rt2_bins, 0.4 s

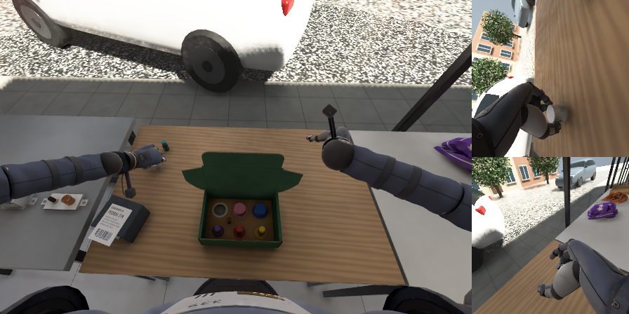R 579 -279 196, 65 27 -71, 38 -93 0, 39, tips 15 10 124, 15 83 125, 6 44 74, -10 40 66, -21 39 59. L 573 319 36, 44 24 -86, -47 88 0, 22, tips 15 -20 125, 15 -71 126, 6 -44 74, -10 -41 66, -21 -39 59. Base. Head 0 54. Camera 123 0 706, 58 0 -81, 0 -100 0

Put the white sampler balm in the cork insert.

0 128 128 128 128 128 128 153 128 128 128 128 128 128 128 128 128 128 128 128 128 128 128 128 128 139 128 128 128 240 129 117 126 130 138 125 128 128 124 128 128 124 128 127 125 128 128 128 128 128
